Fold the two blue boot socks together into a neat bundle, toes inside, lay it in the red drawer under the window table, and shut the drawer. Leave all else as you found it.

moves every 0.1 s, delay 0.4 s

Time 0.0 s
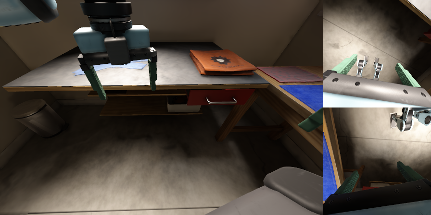C544 R591552287500600500405500468110e645533247 L476543302500600499595500533110e416505257 E482544

hold
R500499500 L500498500
R500496499e501495497 L500494500e500502502
R501490499501500501500e501489496 L500489499e501502504
R501484498e502484495 L500485499e502497503
R501478496502500500500e502480494 L501482499e503492501
R501473495503500500500e502479495 L501478500501500500500e504489500
R502468494503500501500e502480496 L500474500e505486499
R502468495503500501500e501480497 L500474500e506485499
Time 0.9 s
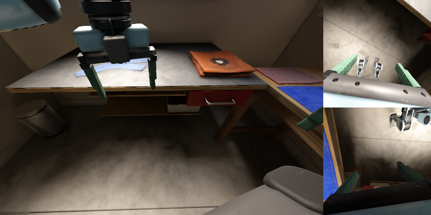C544 R591552288499600501405500468110e645534247 L476544303500600499595500533110e416510260 E482544

R501475496502500501500e501482497 L500479500e505487499
R501480497501500501500e501484497 L500483500e504487499
R501481497501500501500e501484497 L500484500e503487499
R501480497502500500500e502483496 L500483500e503486499
R501478497502500500500e501481496 L500481500e504485499
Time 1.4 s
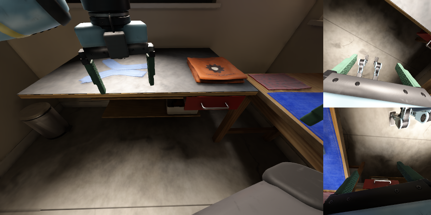C544 R591548289499600506405501468110e644536249 L475542306500600500595500533110e417515263 E482544

R501480498502500501500e501483496 L500482500e504486499
R501481498e501484497 L500482501e503486499
R501478497502500501500e501482497 L500481501e503485499
R501476497e501480496 L500479500e504483499
R500479497502500500500e501481496 L499481500e503485499
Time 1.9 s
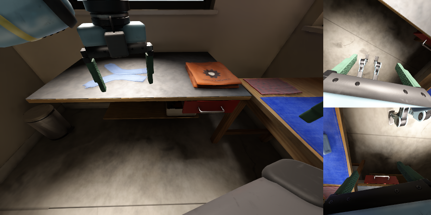C544 R590547291497600509405500468110e644536250 L474543309500600500595500533110e418517265 E482544

R500481498502500500500e501484497 L500482500e503486499
R501480498502500501500e501485497 L500482500e503486499
R501479498502500501500e501484497 L500482500e503485499
R501479498502500501500e501483497 L500482500e503485499
R501478497502500501500e501482497 L500481500e504484499
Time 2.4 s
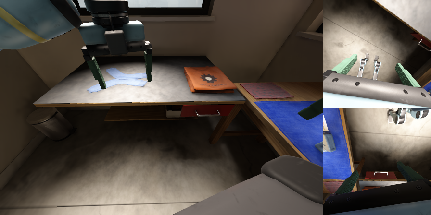C544 R590546292496599513405500468110e644537251 L473543312500600500595500533110e419520267 E482544

R501476497503500501500e501481496 L500480500e504483499
R501474497503500501500e501480496 L500478500e504481498
R501477497503500501500e501481496 L500481500e503481498
R501474496503500501500e501480496 L500480500e503479497
R501473496503500501500e501480496 L500480500e503480497
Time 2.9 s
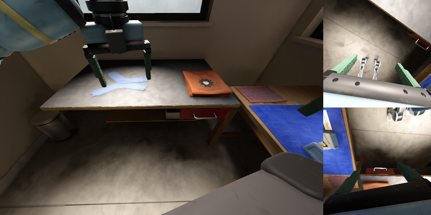C544 R589545293494598517405500468110e644538251 L472543315500600500595500533110e420521269 E482544

R501475496503500501500e501481496 L500481500e503482497
R502475496504500501500e502482495 L500483500e503482497
R502476495504500501500e503480491 L500485501e502482496
R501481496e503480488 L500489501e501485496
R500489498501500500500e502488492 Le501492498
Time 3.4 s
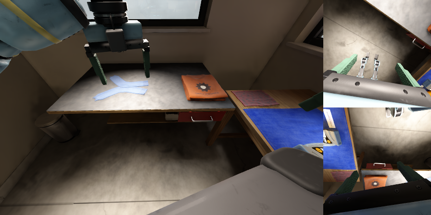C544 R589542294492597522405500468110e643540253 L471544318500600500594500533110e420523271 E482544

R500496499501500500500e501497497 L500501501499500500500
Re501502499
hold
hold
hold
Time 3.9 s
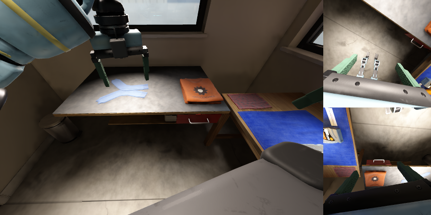C544 R588543297491596527405500468110e643541253 L469549322500600499595500533110e420525273 E482544

hold
B505501498
B513501496
B522502493
B530503491
B538504488
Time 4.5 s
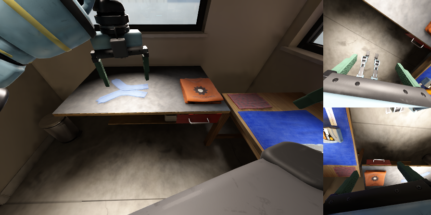C544 R588543297491596527405500468110e643541253 L470548322500600499595500533110e420525274 E482544

B544504485
L499500501 B551504483
B556505482
B561506480
B565506479
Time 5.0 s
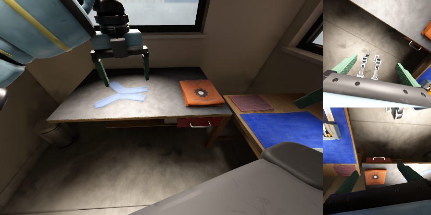C544 R588543297491596527405500468110e642541254 L470548322500600499595500533110e420525277 E482544

B568506478
B569506478
B570506477
B569505477
B568505478
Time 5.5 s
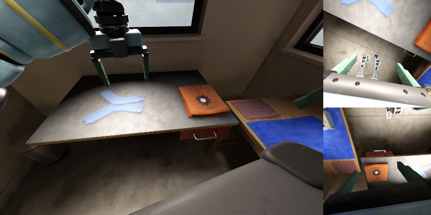C544 R588543297491596527405500468110e642541255 L469548322500600499595500533110e419525278 E482544

B565506479
B561506480
B557505481
B552504483
B546504485
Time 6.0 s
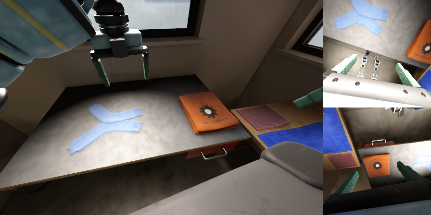C544 R588543296491596527405500468110e642541255 L469548322500600499595500533110e419525277 E482544

B539504487
B531503490
B522502493
B514502495
B506501498
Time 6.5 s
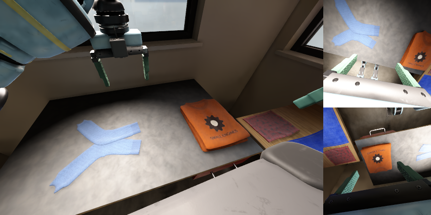C544 R588543296491596527405500468110e642540253 L469548322500600499595500533110e420525275 E482544

hold
hold
hold
hold
hold
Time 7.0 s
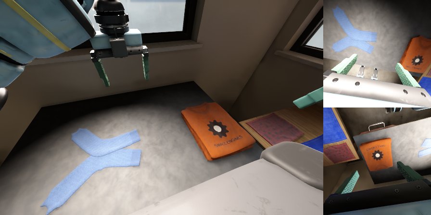C544 R588543296491596527405500468110e643540252 L469548322500600499595500533110e420525273 E482544

hold
hold
E501500
E516501
E541504
